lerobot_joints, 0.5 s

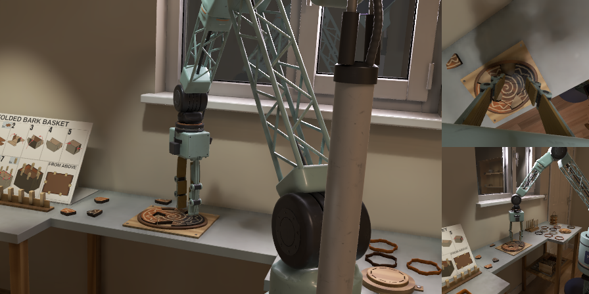R joints 49 34 110 -1 36 81, 502 -541 63, 0 -1 -100, -78 63 0, 62. Torso joints 17. Base. Camera -63 946 586, 29 -93 -21, -95 -31 5
{"j1.pos": 48.6, "j2.pos": 34.4, "j3.pos": 109.8, "j4.pos": -1.0, "j5.pos": 35.5, "j6.pos": 81.0, "grip.pos": 36, "t1.pos": 16.8, "forward.pos": 0.0, "left.pos": 0.0, "turn_left.pos": 0.0}

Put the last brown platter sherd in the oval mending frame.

{"j1.pos": 45.1, "j2.pos": 39.6, "j3.pos": 96.2, "j4.pos": -12.4, "j5.pos": 41.8, "j6.pos": 85.3, "grip.pos": 35, "t1.pos": 16.8, "forward.pos": -0.1, "left.pos": 0.0, "turn_left.pos": 0.0}
